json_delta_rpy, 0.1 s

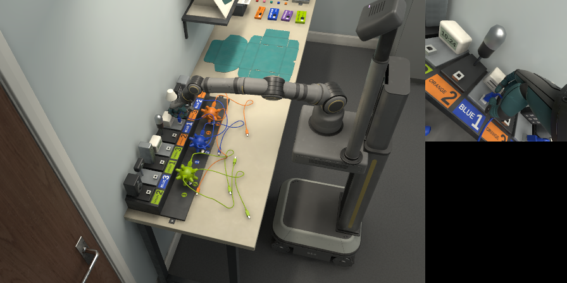R 692 137 121, -6 5 -100, 100 1 -6, 7, tips 15 26 90, 15 53 91, 5 37 62. Base. Camera 105 1312 1491, 23 -60 -77, -96 -27 -7

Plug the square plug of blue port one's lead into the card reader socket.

{"arm": {"grip": 0.04, "index": {"index_x": 0.2, "index_y": -1.8, "index_z": 0.1}}}
